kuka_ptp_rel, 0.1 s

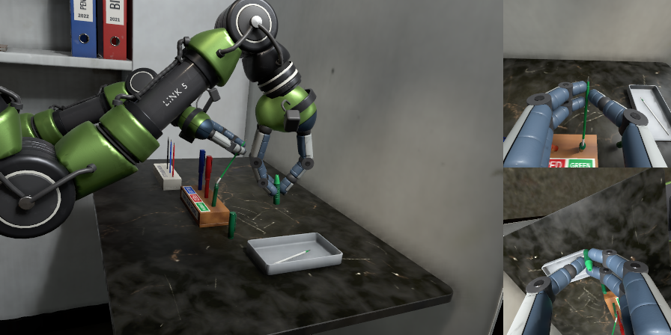R joints -10 21 112 -14 -95 -165, 591 -161 960, 0 0 -100, -98 20 0, 0, tips 0 -9 146, 12 10 147, -12 5 145. L joints -5 -4 119 37 -60 70, 618 139 938, 87 7 -48, 5 -100 -6, 0, tips 0 9 145, 12 -9 146, -12 -8 146. Torso joints 570. Base. Camera 347 -709 1161, 33 90 -29, 95 -31 9

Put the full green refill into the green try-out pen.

R: PTP_REL {A1 -0.01, A2 -0.02, A3 0.06, A4 -0.01, A5 -0.03, A6 0.00}
L: PTP_REL {A1 -0.26, A2 -1.31, A3 0.19, A4 0.69, A5 2.51, A6 -2.38}
L: GRIP(0.6)
L: SET_middle({middle_x 0.0, middle_y -1.2, middle_z 1.4})
